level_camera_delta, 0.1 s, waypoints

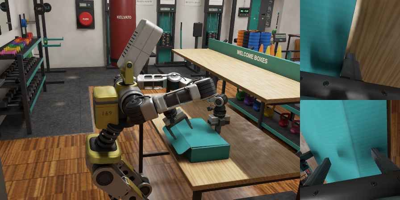R 187 652 1365, 52 85 12, -83 53 -19, 93. L 389 698 1424, 0 100 0, 97 -1 22, 0. Base. Camera 750, 1 33 94, 100 -2 0

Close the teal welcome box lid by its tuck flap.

R514488502501501496498 L497501497500500501500 B500500500
